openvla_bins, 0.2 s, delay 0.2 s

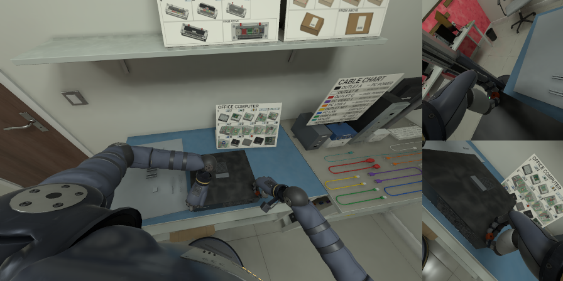R 226 252 679, 0 65 76, -40 -69 60, 10, tips 14 33 124, 24 59 125, 5 58 124, -10 41 57, -22 41 52. L -74 284 653, 1 65 76, 47 -67 57, 10, tips 16 -35 124, 24 -60 125, 6 -59 124, -9 -41 57, -21 -41 52. Base. Camera 788, 0 -65 -76

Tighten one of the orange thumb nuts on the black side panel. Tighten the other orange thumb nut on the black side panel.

129 127 128 127 133 135 0 128 131 126 128 127 127 128 127 127 128 128 128 128 128 128 128 128 128 128 133 134 0 128 124 127 128 129 128 129 129 127 128 127 127 128 128 128 128 128 128
